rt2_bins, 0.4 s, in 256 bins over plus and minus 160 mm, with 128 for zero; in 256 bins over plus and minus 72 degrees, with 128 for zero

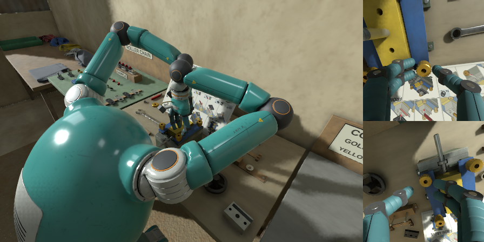R 301 -60 995, 1 -1 -100, 27 96 0, 33, tips 0 -26 145, 12 25 146, -12 24 146. L 431 47 961, 0 0 -100, 19 98 0, 28, tips 0 23 146, 12 -23 147, -12 -22 146. Base. Camera -96 -437 1453, 58 54 -61, 69 -72 2

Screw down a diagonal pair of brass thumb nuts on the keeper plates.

0 126 131 107 128 128 173 189 128 128 128 128 128 128 128 128 128 128 128 128 128 128 129 199 128 128 128 128 128 128 128 128 128 128 128 128
